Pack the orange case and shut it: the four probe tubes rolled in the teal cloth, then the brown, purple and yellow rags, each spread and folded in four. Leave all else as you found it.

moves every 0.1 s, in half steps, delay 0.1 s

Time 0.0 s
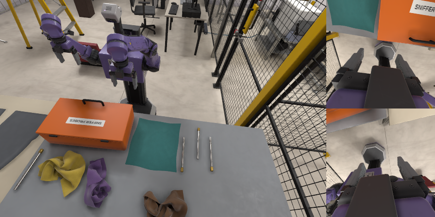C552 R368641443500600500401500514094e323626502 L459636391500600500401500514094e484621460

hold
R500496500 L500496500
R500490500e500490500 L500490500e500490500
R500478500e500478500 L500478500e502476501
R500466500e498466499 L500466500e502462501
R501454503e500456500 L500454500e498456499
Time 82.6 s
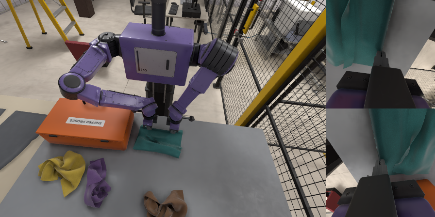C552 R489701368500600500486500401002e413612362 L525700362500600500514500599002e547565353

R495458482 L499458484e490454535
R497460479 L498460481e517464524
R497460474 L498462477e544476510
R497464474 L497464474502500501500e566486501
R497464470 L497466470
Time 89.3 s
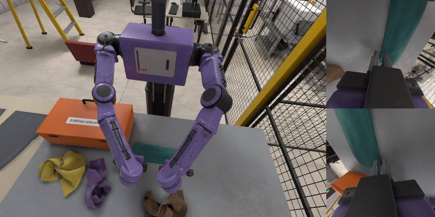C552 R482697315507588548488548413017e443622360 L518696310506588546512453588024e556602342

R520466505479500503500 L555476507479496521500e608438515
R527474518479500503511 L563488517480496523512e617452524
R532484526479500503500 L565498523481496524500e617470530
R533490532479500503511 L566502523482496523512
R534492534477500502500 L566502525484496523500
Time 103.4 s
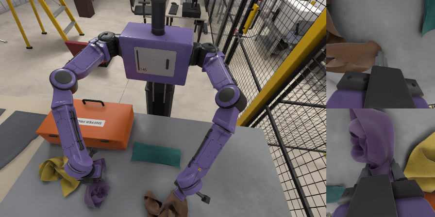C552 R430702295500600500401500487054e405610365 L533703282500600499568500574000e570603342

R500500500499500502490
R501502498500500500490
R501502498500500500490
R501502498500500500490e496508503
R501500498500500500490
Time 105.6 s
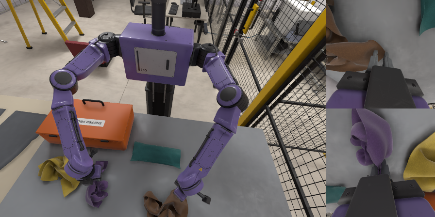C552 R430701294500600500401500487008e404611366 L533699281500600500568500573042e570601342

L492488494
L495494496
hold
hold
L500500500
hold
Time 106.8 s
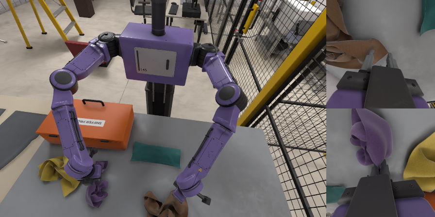C552 R430702294500600500401500487008e404611366 L531698280500600500564500576039e568601342

L494516490500484500500
L495518493
L499516497
L501514498
hold
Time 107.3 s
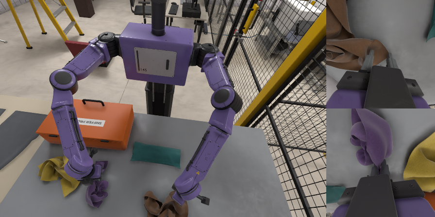C552 R430702294500600500401500487008e404611366 L530702278500600500559500581039e565604342

L498504499
hold
hold
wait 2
L500504500
L500506500
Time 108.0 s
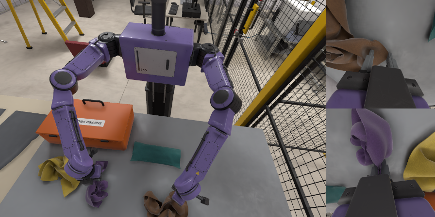C552 R430702294500600500401500487008e404611366 L530702278500600500559500581039e565605342

L500508500
L500508500500500500490
L502510501500500500490
L502508501500500500490
L500508500500500500496
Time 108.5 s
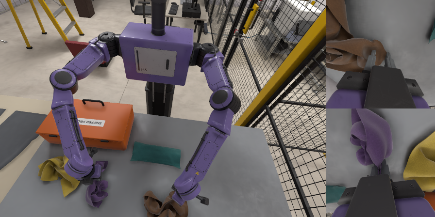C552 R430701295500600500401500487008e404611366 L530703278500600500559500581027e565605342

L500508500
hold
L500508500500500500490
L500508500500500500490
L500508500500500500497
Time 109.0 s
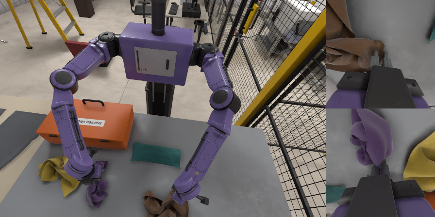C552 R430701295500600500401500487008e404611366 L530703278500600500559500581015e565605342

hold
L500508500502500501494
L500508500502500501494
L502508501500500500495
hold
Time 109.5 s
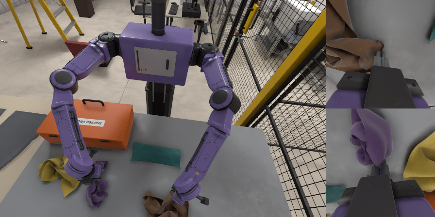C552 R430701295500600500401500487008e404611366 L530703278500600500559500581002e565605342

hold
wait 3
L502502501
L504492502
L508476502
L512454503
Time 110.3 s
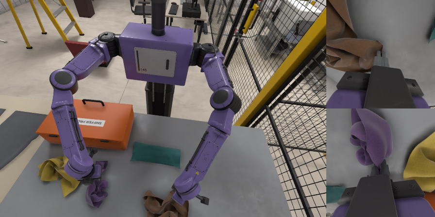C552 R430702294500600500401500487008e404611366 L530702278500600500559500581002e565605342

L515432505
L519418507
R500496500 L521410508503500499500
R502490501 L521408508
R503476499 L522408509
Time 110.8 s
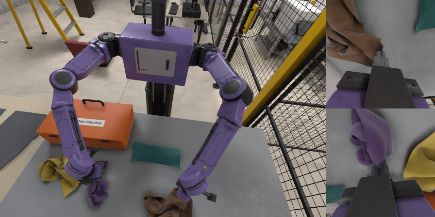C552 R430701294500600500401500487008e404611366 L534688279500600499559501581002e572593343

R504464500 L526410510502498501500e539448521
R507446499498500499500 L532412516502496501500e543448525
R511434501 L536414517503494499500e544454528
R511428501 L541416522501492498500
R512428499 L544418524501492498500
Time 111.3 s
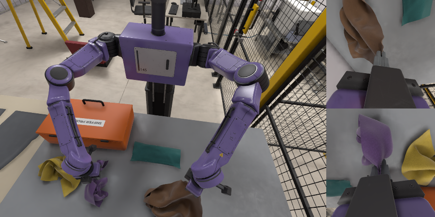C552 R431692294500600499401500487008e402605366 L540668282500600500557500582002e581580348

R515430496500500500500 L548420525500490500500
R521432493496498498500e496472503 L549422526502490501500
R535440488492496498500 L551424527502488501500
R548450483488494497500 L551424527503488499500
R560464478482492496500 L551424527503488499500
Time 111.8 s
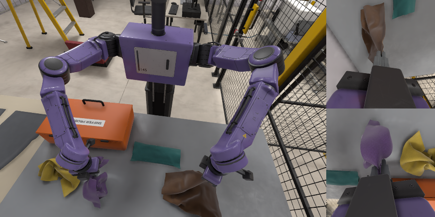C552 R435677293501600497401500486008e401597367 L551650287500600500551500586002e591571357

R566478474480490495500 L551424527501490498500
R571486472478490494500e514500494 L551424527501488498500
R571490472478490494500 L550424529501488498500
R571490472477490493500 L550424531503486499500
R571490472476490495500 L548424534502486501500e533484547
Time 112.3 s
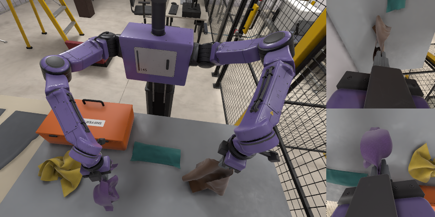C552 R452671287505598481402501479008e406595365 L563631294500600500542500591002e601563370

R571488472476490495500 L548426539502484501500e532486549
R573490473478488494500 L546426542500482500500e531486551
R573490473478488494500 L544428546501480498500
R571492472477490493500 L543428548503480499500
R571496472477490493500e531510486 L543430550503480499500
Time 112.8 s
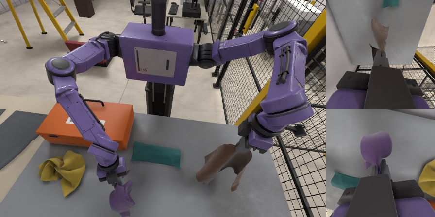C552 R466669281511594467404501471008e411595363 L573616302500600499531501595002e607560379

R569502471478490494500e533514487 L541430549503480499500e523492549
R570510474480492495500e537520487 L536440544503482499500e524504538
R570516474483494494500 L532452535503484499500e523512527
R568522475483494494500 L522466524501488498500e516512517
R563528475486494493500 L513476515e511508510
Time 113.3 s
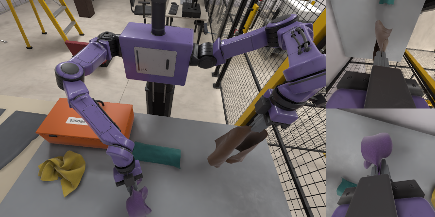C552 R484670274518586453406500465008e421599359 L582601313500600500516500599002e613560390

R561532476485494495500 Le505506503
R561534476486496493500
R560536478485496495500 L500498500502498501500
R559540480487496494500 L502500501
R551548482488496497500
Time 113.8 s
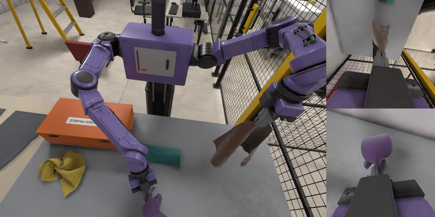C552 R497677269523581446408500461008e431605358 L583599314501600501514499599002e614561390

R540556486490496497500
R524564492
R512568495496500498500
R504562497
R501552498
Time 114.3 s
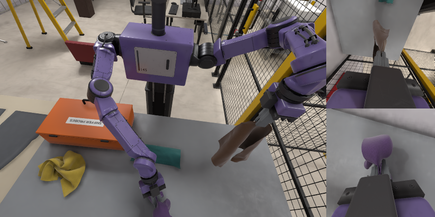C552 R506690266526577441409500459008e442615359 L583599314500600501514499599002e614561390

R498538499
R500524500
R499512502
hold
hold
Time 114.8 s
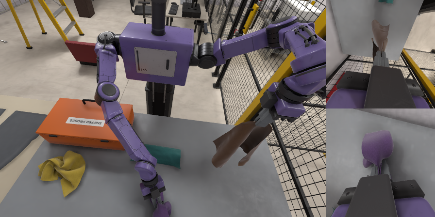C552 R506698266526576441409500459008e446621360 L583599314500600501514499599002e614561390

hold
hold
hold
hold
hold
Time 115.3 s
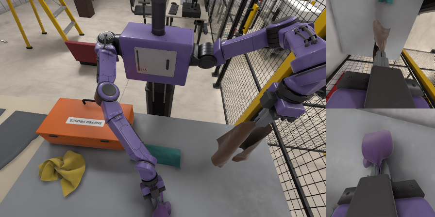C552 R506698266526576441409500459008e446621360 L583599314500600501514499599002e614561390

hold
hold
hold
hold
hold
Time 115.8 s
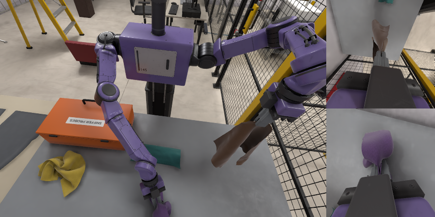C552 R506698266526576441409500459008e446621360 L583599314500600501514499599002e614561390

R500500500500500500510
R500500500500500500505
hold
hold
R499498502500500500519
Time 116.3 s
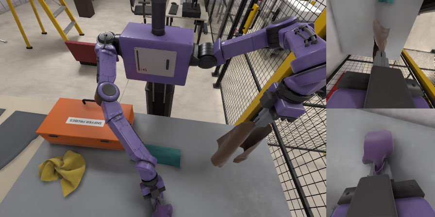C552 R506698266526576441409500459014e446621360 L583599314500600501514499599002e614561390

R498494504e487500498
R495490506
R494484508
R493472510500500500504
R492454516
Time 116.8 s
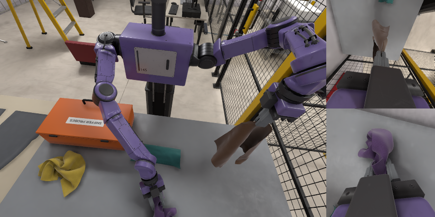C552 R505697267526576441409500460033e443620360 L583599314500600501514499599002e614561390

R483436525500500500505
R472418535502500501500e426424493
R449416540508504502508e416426499
R424430543514508503500e412434508 Le501500498
R401450539518512504507e413444515
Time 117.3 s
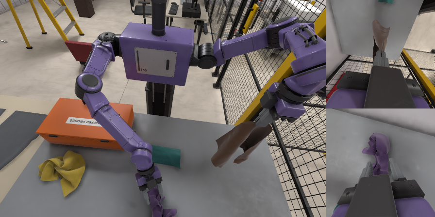C552 R499681274525578442408500461050e426603358 L583599314500600501514499599002e614561390

R387468536522514506500e416452522
R381478534523514507507e422466524
R381482534523514507500e423470530
R381482534523514507507e430476530
R379482534523516507500e436476531
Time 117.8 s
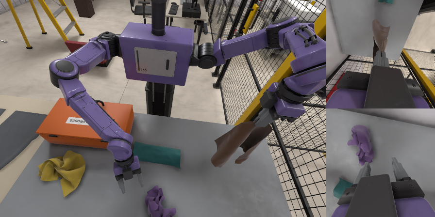C552 R476674281517586451405501470064e411595362 L583599314500600501514499599002e614561390

R379484534526516506507e439480535
R379482534526516506500e442480536
R379484534524516505507e447484536
R380486533523516507500e451488536
R380492533522516506500e454494535
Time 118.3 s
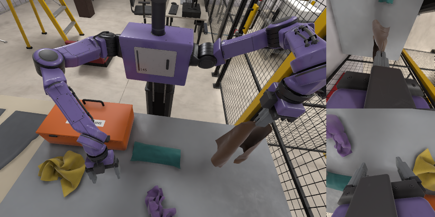C552 R446670290507594468401501483085e394590373 L583599314500600501514499599002e614561390

R379500530522516504500e456502536
R378508527521516502503
R377514525520516501500
R378516523520518501500
R380518524518518500500e473516523
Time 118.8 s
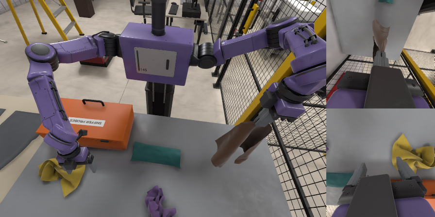C552 R419670296502598482400501496088e386591380 L583599314500600501514499599002e614561390

R380518522518518500504e479516521
R381518525517518502500e481520515
R387528523517516502500
R399546520515514501500
R421572515513510502500
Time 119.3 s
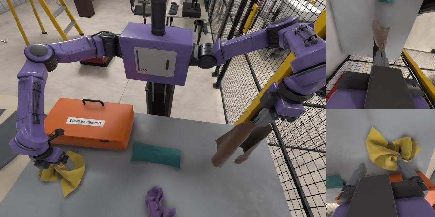C552 R395674301500600494400501508092e382594383 L583599314500600501514499599002e614561390

R454596509506506501500
R480604504
R495596502e516552481
R500574500499500502500e515542487
R500550500e511532492
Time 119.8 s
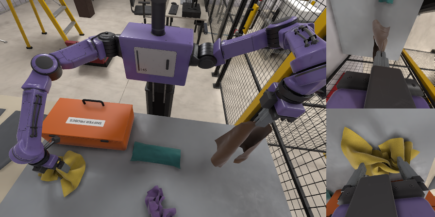C552 R384696303500600500401500513092e386606379 L583599314500600501514499599002e614561390

R503530499
hold
hold
hold
hold
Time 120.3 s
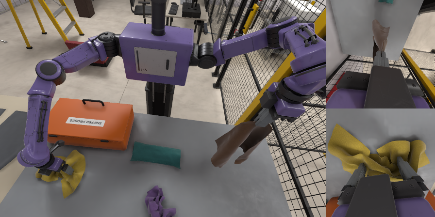C552 R384701303500600500401500513092e387608378 L583599314500600501514499599002e614561390

R499500502500502500460
R501500503500502500490
R501500503500502500490
R501500503500500500490
R501500503500500500490
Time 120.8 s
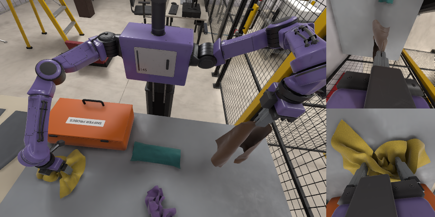C552 R384701303500600500401500514082e386608378 L583599314500600501514499599002e614561390

R502500501500500500490
R500500500500500500490
R500500500500500500490
R500500500500500500490
R500500500500500500490
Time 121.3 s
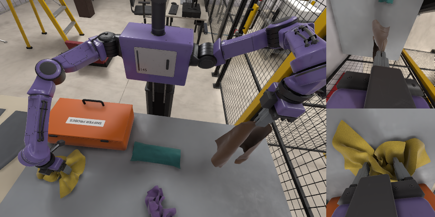C552 R385701304500600500401500514061e386608378 L583599314500600501514499599002e614561390

R500500500500500500490
R499500502500500500490
R499500502500500500490
R500500500500500500490
R500500500500500500490
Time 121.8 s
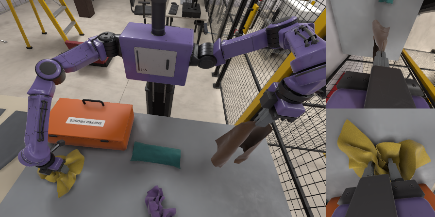C552 R385701304500600500401500514037e386608378 L583599314500600501514499599002e614561390

R500500500500500500490
R500500500500500500490
R500500500500500500490
R500500500500500500490
R500500500500500500491
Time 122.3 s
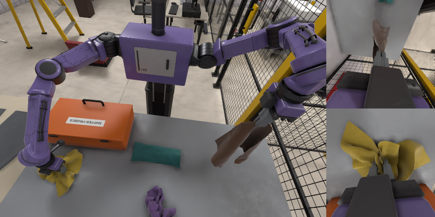C552 R385701304500600500401500514019e386608378 L583599314500600501514499599002e614561390

R499502502500500500493
R499504502501500498494
R500506500501500498495
hold
R499506502500500500500
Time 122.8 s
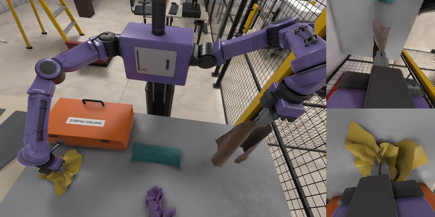C552 R385700304500600500401500514008e386608379 L583599314500600501514499599002e614561390

hold
hold
hold
R500496500
R500486500
R500464500
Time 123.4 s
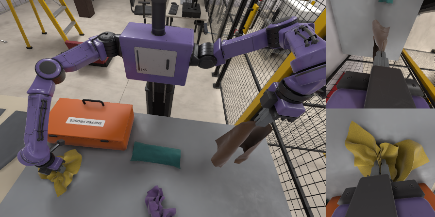C552 R385700304500600500401500514008e386608379 L583599315500600501514499599002e614561390

R502440501
R505414503
R505394503e481452522
R505382503e482450523
R505380503e485454522
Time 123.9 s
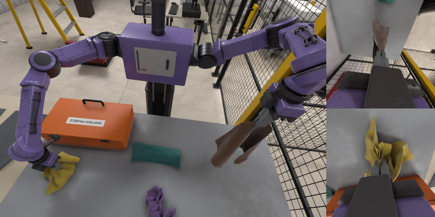C552 R385683304500600499401500514008e382597383 L583599314500600501514499599002e614561390

R510380503
R514382503503498499500
R532386502502492501500
R551396505502486501500
R577416506502478501500e512464499
